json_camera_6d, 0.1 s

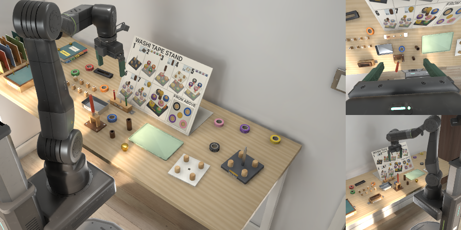R -243 -187 1515, -1 75 66, 78 41 -46, 110. Base. Camera 1126, 1 -75 -66
{"arm": {"position": [-0.243, -0.187, 1.515], "rotation": [0.621, -0.512, 0.594, 0.784, 0.412, -0.464], "gripper": 0.110}, "base": [0.000, 0.000, 0.000]}

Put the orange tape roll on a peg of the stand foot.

{"arm": {"position": [-0.258, -0.189, 1.560], "rotation": [0.674, -0.481, 0.561, 0.739, 0.447, -0.504], "gripper": 0.094}, "base": [0.000, 0.000, 0.000]}
